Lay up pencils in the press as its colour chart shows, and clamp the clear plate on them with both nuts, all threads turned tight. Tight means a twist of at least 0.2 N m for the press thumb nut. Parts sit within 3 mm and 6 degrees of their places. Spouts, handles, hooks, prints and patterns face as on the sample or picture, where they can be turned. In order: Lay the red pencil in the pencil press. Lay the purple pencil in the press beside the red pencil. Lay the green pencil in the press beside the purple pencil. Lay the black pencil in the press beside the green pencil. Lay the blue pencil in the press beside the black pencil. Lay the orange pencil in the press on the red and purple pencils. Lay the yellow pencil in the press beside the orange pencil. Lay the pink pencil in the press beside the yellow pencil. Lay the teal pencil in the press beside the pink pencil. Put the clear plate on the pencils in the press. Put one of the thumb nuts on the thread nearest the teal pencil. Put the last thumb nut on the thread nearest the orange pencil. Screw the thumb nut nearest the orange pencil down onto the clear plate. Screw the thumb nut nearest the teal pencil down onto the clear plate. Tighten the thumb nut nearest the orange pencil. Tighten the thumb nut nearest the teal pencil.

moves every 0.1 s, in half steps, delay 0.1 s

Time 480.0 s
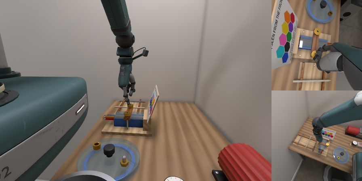C515 R494542405535580549453560435000t532578595i529610621m505540564e468426335

R499500498500496500500
R500500500
hold
R500502500
R500508500
R502514499500508500500
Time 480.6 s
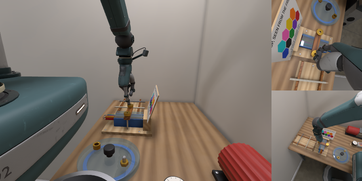C515 R494543405533580550456560433000t532578595i529610621m505540564e467426335

R513512494500548500500
R525512490502592499500
R530510487502616499500
R526510482502620499500
R520510476503622498500
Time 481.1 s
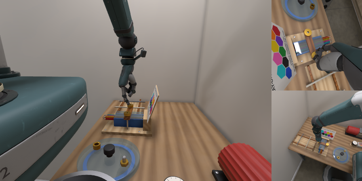C515 R499543400556581518424559473000t532578595i530607622m505540564e469428337

R517510472503622498500i498503499
R510512469503622498500i497504499
R503512469503622498500
R496512469503622498500i497504499
R491514470502622499500i497505499
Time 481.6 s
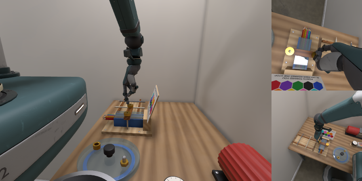C515 R500543391544580458442560555000t532578595i530608622m505540564e472428336

R485514474500622500500
R479514476500622500500
R473514482498622501500i496505498
R470514489497622502500i496506498
R471514496497622502500
